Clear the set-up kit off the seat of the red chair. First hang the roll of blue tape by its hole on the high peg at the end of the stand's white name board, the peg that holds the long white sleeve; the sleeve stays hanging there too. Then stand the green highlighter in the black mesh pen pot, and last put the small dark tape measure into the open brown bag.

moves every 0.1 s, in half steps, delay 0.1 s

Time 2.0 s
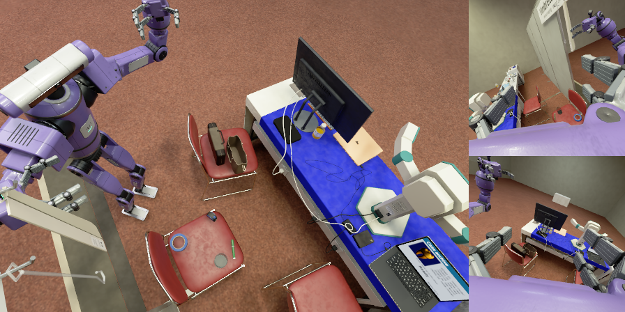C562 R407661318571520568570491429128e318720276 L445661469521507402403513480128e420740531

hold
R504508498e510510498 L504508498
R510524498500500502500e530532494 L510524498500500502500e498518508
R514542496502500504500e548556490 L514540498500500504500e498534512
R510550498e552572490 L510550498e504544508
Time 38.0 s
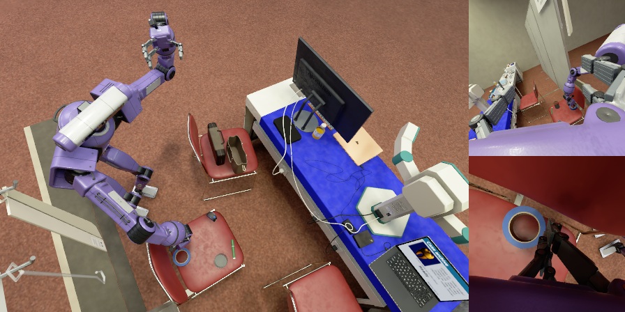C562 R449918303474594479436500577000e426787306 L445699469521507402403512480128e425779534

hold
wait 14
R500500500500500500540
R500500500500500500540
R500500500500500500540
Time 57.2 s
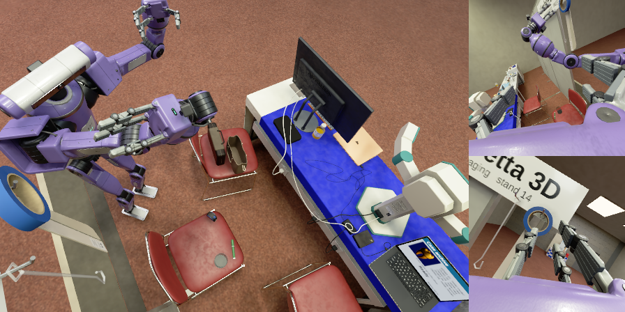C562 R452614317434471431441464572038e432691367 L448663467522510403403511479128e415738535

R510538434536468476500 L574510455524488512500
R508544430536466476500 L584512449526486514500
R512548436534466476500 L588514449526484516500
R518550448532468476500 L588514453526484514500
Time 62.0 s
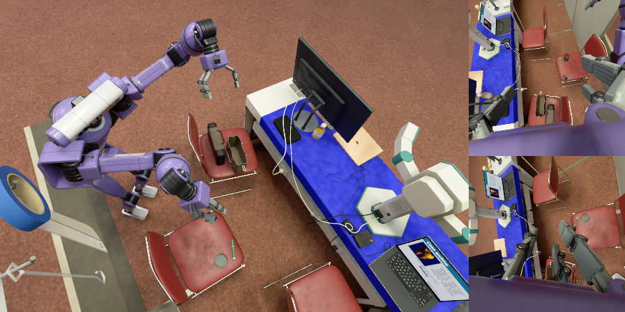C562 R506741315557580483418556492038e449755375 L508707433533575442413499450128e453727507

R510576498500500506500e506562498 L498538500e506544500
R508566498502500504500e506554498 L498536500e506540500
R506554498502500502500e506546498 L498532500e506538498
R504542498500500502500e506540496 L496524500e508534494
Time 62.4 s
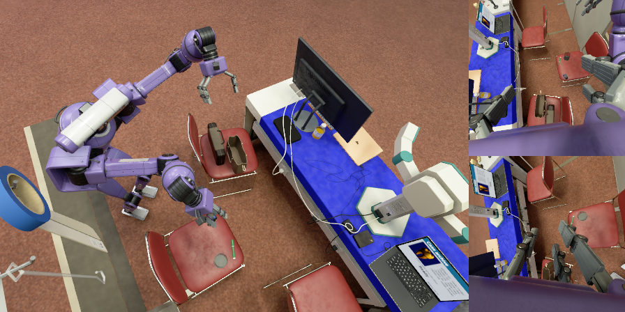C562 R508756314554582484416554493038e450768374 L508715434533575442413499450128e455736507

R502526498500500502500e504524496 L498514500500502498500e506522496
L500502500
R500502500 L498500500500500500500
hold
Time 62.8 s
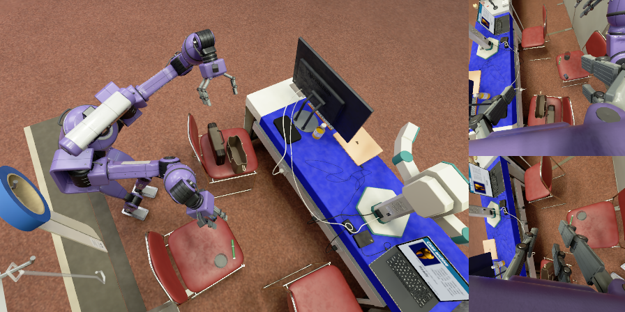C562 R509758314554583484416553493038e451771374 L507716434533574442413500451128e455739506

hold
hold
R500504500 L502502500
R500512500e502510500 L502510500e500510500
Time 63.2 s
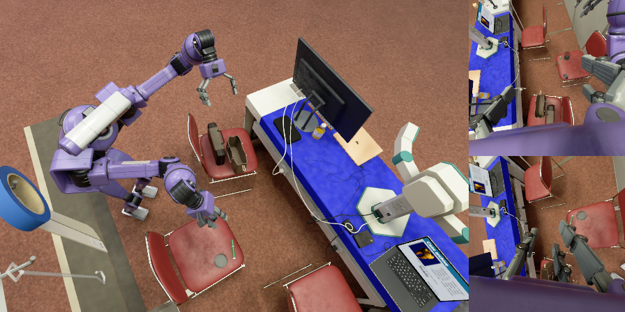C562 R509759314553583484415553493038e451771374 L507716434533574442413500451128e455739507

R502524500e504520502 L502522500e502522500
R502534500e504530502 L502534500e504534500
R502542500e504538504 L502542500e504540504
R500548500500500502500e504542506 L502550500e502542508
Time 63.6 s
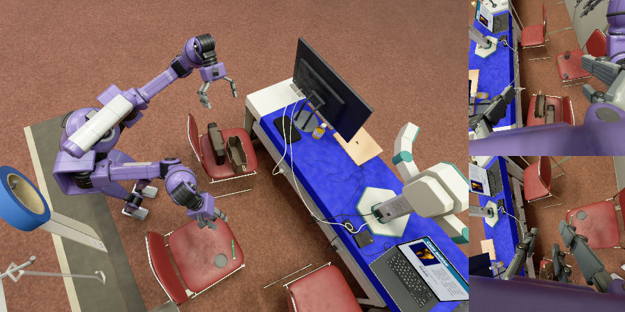C562 R509766314553583484415553493038e452778375 L508724433533575442413500451128e456746507

R500548500e504540508 L502546500500500502500e502542506
R500538500e506534506 L500538500e504536502
R502536500e506536504 L500536498e506538500
R504546498e506542502 L500540498e506540502
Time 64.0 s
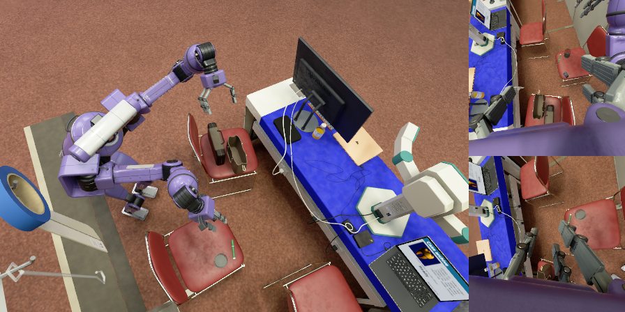C562 R509776314553583484415552493038e453786376 L508733433532575442413499451128e457755508

R506552498500500502500e506544500 L500540500e504540502
R508558498502500504500e506548498 L502540502e506540502
R508552498502500504500e508544496 L502534500e506536500
R508560498502500504500e508550498 L500538500e506540500
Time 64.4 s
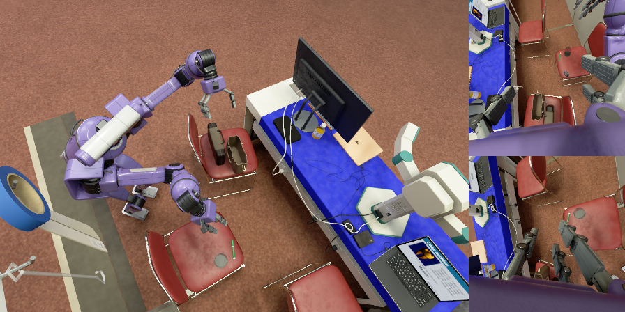C562 R511788313551585485414550493038e454797376 L508742433532575442413499451128e458764508

R508566498500500504500e508556498 L500542500e508546500
R510566498500500504500e508556498 L500540500e508544500
R512566498502500504500e508554498 L500540500e508542500
R510568496502500504500e508554498 L500540500e508544500
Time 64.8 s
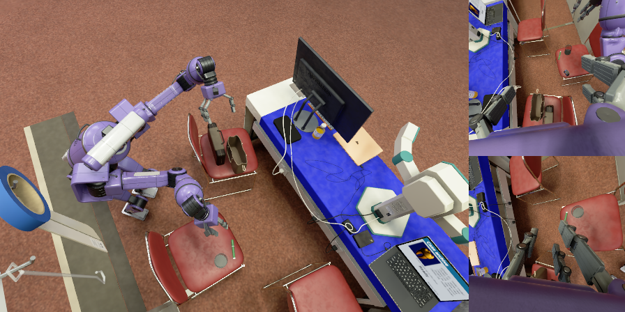C562 R513803313548586485412548494038e456809375 L508751433532575442413499451128e459774509

R510568496500500504500e508556498 L500538500e508542500
R510562498500500504500e510554498 L498534500e510540498
R508558498502500504500e512552496 L498532500e512542494
R506548498502500504500e512546494 L498526500e516538490
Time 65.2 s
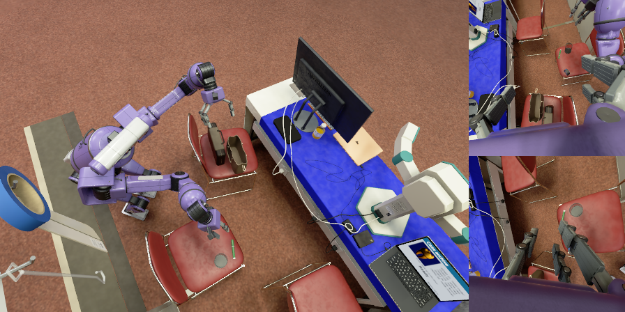C562 R515818312545588486411545494038e458821375 L508759433532575442413499451128e462783508

R504530498e508528496 L496514500500500498500e510524494
L496502500
hold
R500502500
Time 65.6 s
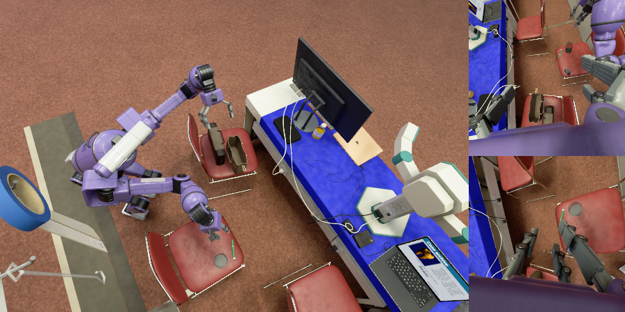C562 R515821312545588486411544494038e459825374 L507760434533574442413500451128e463786507

hold
hold
R500504500 L500502500
R500512500e502512502 L502510500e504512498
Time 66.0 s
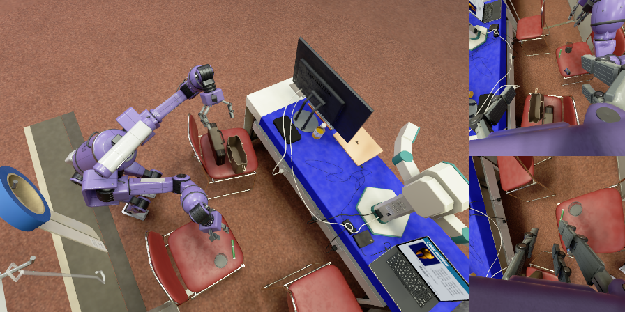C562 R515821312545588486410544494038e459825374 L507760434533574442413500451128e463786507

R502528500e506524502 L504526500e512528496
R506548500500500502500e508542502 L506540500500500502500e516544492
R512568498500500504500e510556500 L504546498e516550496
R514588496502500506500e510568498 L502552498e512554500
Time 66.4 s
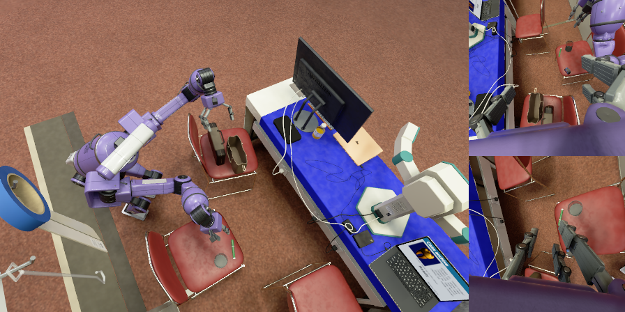C562 R517832312543589486410543494038e461834375 L508769433533575442413500451128e466795506

R512586496502500506500e510568498 L502550500e514554498
R512578496500500506500e510564498 L502546500e516550496
R512570496500500504500e510560498 L500542500e516546494
R510566498502500504500e510558496 L498538500e514544494
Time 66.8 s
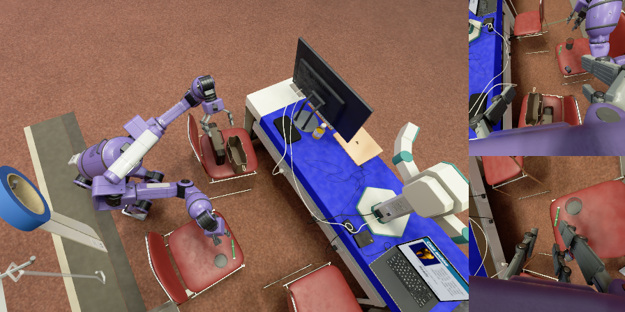C562 R520850311539591487408539495038e463849374 L509779433533575442413500451128e469807506

R508564498e510554496 L498538500e514544496
R508560496500500502500e508552498 L500538500e512542496
R508552498500500504500e510546498 L500536500e512538496
R508552498e510546496 L498536500e510540498
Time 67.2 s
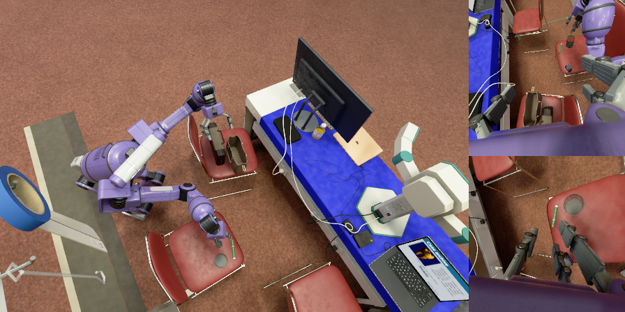C562 R522864310537592488407537495038e465860374 L508788433533575442413500450128e471816505

R508548498502500502500e510544496 L498536500e510538498
R508546498e508542498 L498536500e508540500
R506540498500500502500e508538498 L498536500e506538502
R506534498e508534498 L496536502e504536504
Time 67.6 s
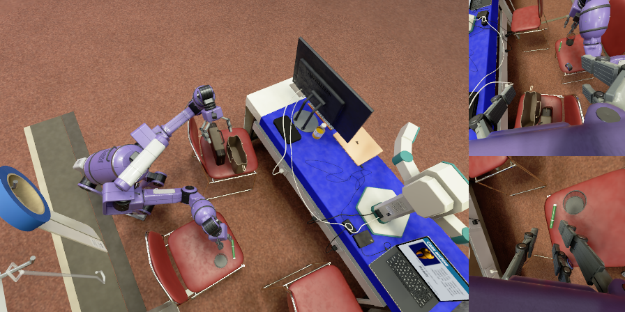C562 R523874310536593489407535495038e467870373 L508796433533575442413500451128e473825505

R504524500e508526498 L496532502e504534502
R502514500e506518498 L498524500e502524502
L500512500e500512502
Le500502500
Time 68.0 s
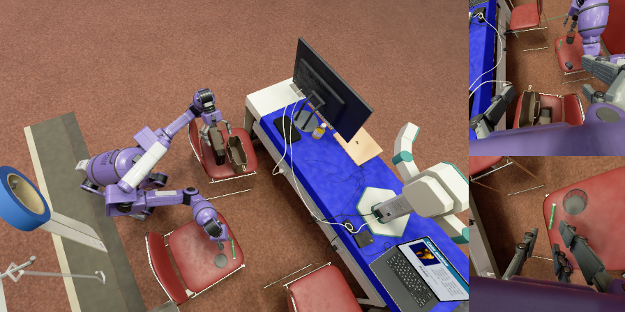C562 R524878310535593489406535495038e468874372 L508801434533575442413500451128e473830506

hold
hold
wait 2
R502504498498496500500
R502506498496490502500
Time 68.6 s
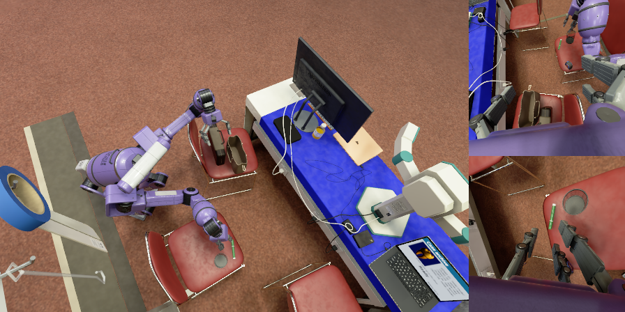C562 R524878310535593489406535495038e468874372 L507801434533575442413500451128e473830506

R502510496496486504500e500496500
R504514494494480506500e500494502
R504516496492474508500e500498500
R506518494490470508500e502498496
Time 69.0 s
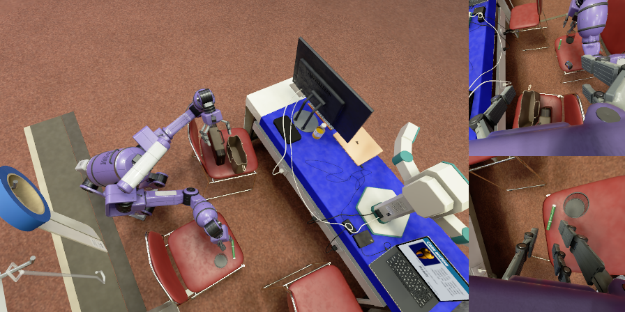C562 R525880309533594489407531481038e468874372 L507801434533575442413500451128e473830506

R506522492488464508500e500500500
R506526492486460510500e500500500
R508528492486454512500e502494500
R508530492486450512500e502494500
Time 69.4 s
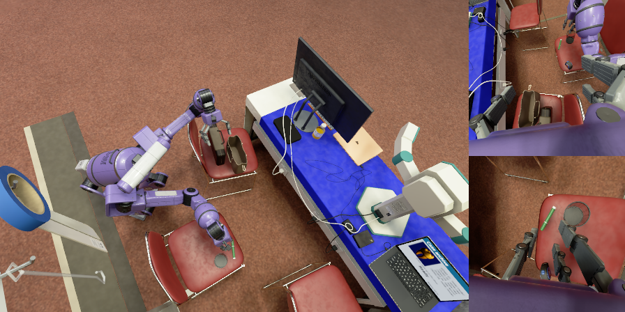C562 R526885307529595490415521452038e469873372 L507801434533575442413500451128e473830506

R508532494486446512500e502496498
R508536494486442514500e502498494
R508538496486440514500e502498496
R510538496486436512500e502498496
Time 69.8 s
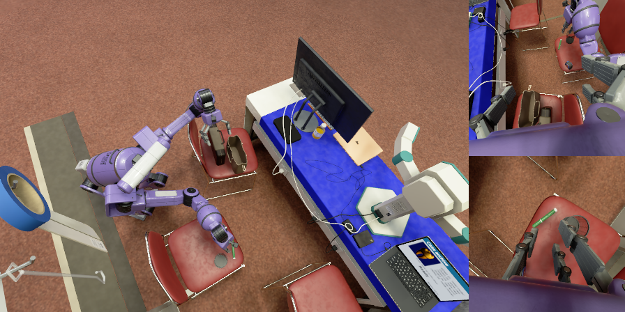C562 R528893305523597491443506418038e469872371 L508801434533575442413500451128e473830506

R510538498488432512500e502496496
R510540498488430514500e502494496
R510540502488430512500e502494500
R510538504490428512500e500498500
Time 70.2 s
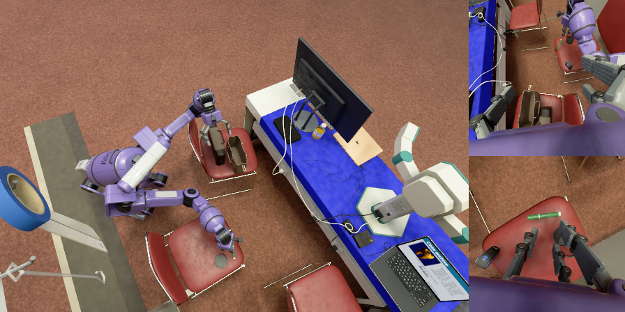C562 R530902305517598493492494400038e469871370 L508801434533575442413500451128e473830506

R510538506490428512500e500498500
R510540506492428510500e500500498
R510538508492428508500e502500498
R510536508494430508500e502496498
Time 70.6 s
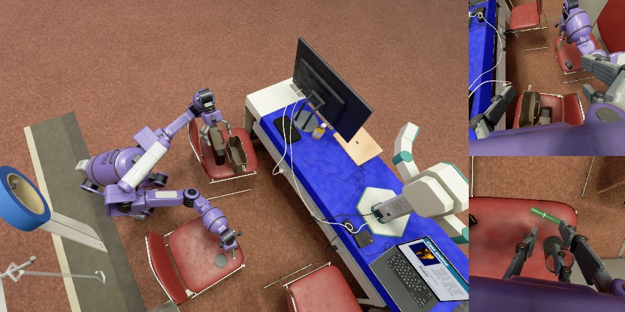C562 R533911306512599495547489413038e469871369 L508801434533575442413500451128e473830506

R510532510494434508500e502494498
R510530510494436508500e502494498
R510528512496438506500e500498500
R510526512498442504500e500498500
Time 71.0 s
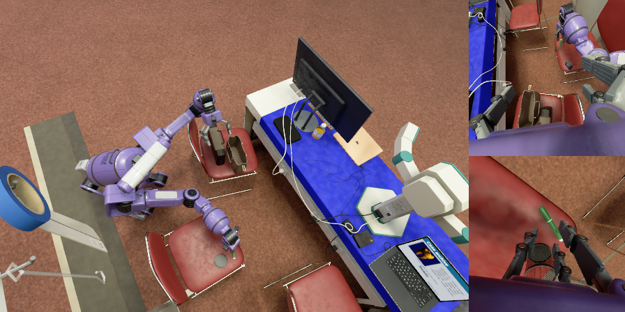C562 R535918309508600496585491448038e470870369 L507801434533575442413500451128e473830506

R508524512498448504500e500498500
R508522512498454504500e500496500
R508520510498458502500e500500500
R506516510498464502500
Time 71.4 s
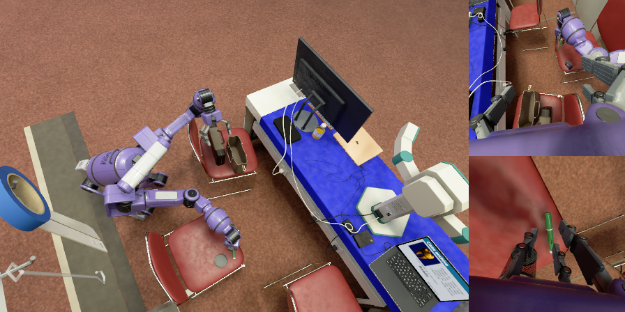C562 R537924311506600497599493485038e470869368 L508801434533575442413500451128e473830506

R504514508498470502500e502498500
R504510508500476502500
R504506506500482500500
R502504502500488500500
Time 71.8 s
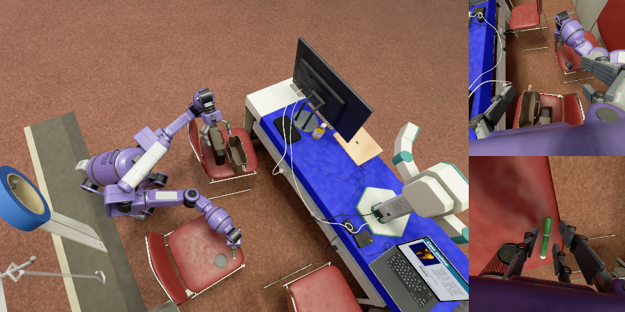C562 R538926313505600498600495507038e470869368 L508801434533575442413500451128e473830506

R500502502
hold
hold
R500502498
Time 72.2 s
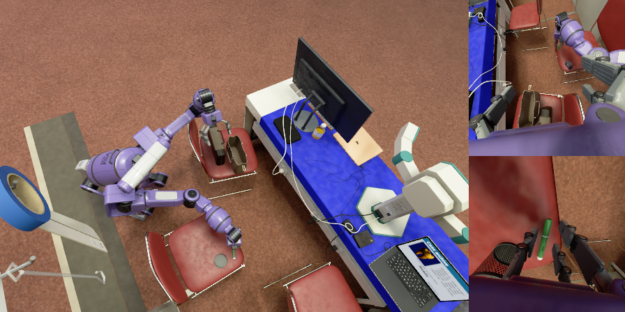C562 R538927313506600498599495511038e470870368 L508801434533575442413500451128e473830506

R504514496
R506526494500502500500
R504530494
R502526498
